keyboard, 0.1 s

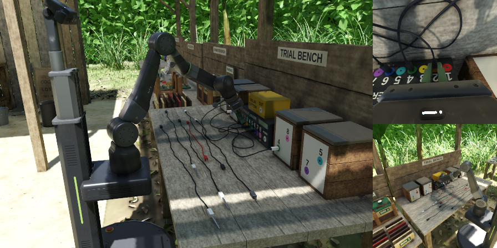R 273 459 1472, 42 90 7, -17 0 99, 12. Base. Camera 512, -1 30 95, 100 3 0

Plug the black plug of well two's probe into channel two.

> a1 z11
